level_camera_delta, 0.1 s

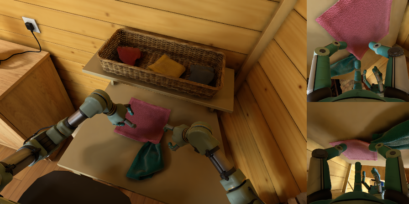R 144 766 399, -27 87 42, -91 -8 -41, 60, tips 0 -39 146, 33 19 147, -33 19 147. L -64 766 473, 46 87 19, 21 -32 92, 60, tips 0 38 147, 33 -19 146, -33 -19 146. Base. Camera 874, 6 79 61, 100 -7 0

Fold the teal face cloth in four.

R492502492500500500501t500500500i501501500m499501500 L507503498497501500501t500500500i500499500m499500500 B500500500
